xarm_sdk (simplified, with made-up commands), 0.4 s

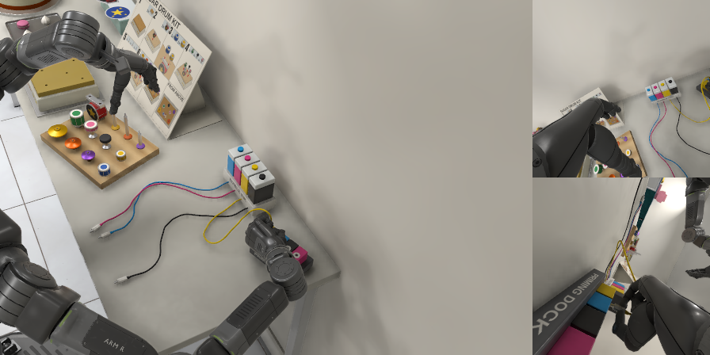R 622 -393 82, 91 29 -31, -30 95 0, 0, tips 18 36 106, 19 56 108, 6 46 62, -10 43 56, -22 42 51. L 500 -69 362, 0 0 -100, -100 0 0, 96, tips 15 12 123, 21 -106 124, 4 -106 125, -13 -107 122, -28 -104 102. Base. Camera -129 -888 1160, 57 40 -71, 64 -77 8
right.set_servo_cartesian([622.3, -392.6, 81.6, -179.9, 72.0, -162.4])
right.set_gripper_position(0)
right.move_thumb(18.2, 35.7, 105.8)
right.move_index(18.7, 55.6, 107.7)
right.move_middle(6.4, 45.6, 62.1)
right.move_ring(-10.0, 43.1, 55.8)
right.move_little(-22.0, 41.9, 50.5)
left.set_servo_cartesian([500.2, -68.7, 362.3, 180.0, 0.1, -90.0])
left.set_gripper_position(850)
left.move_thumb(15.0, 12.0, 123.1)
left.move_index(21.1, -105.7, 124.2)
left.move_middle(4.0, -106.2, 125.3)
left.move_ring(-12.5, -106.9, 121.5)
left.move_little(-28.1, -104.4, 102.2)
base.move(0.0, 0.0, 0.0)

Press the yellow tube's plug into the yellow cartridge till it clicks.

right.set_servo_cartesian([621.8, -392.7, 76.0, -180.1, 71.9, -162.5])
right.set_gripper_position(5)
right.move_thumb(20.8, 51.2, 96.8)
right.move_index(22.0, 40.7, 97.8)
right.move_middle(6.5, 45.7, 62.1)
right.move_ring(-10.1, 43.3, 55.8)
right.move_little(-21.6, 41.9, 50.4)
left.set_servo_cartesian([499.9, -68.8, 362.3, 180.0, 0.0, -90.0])
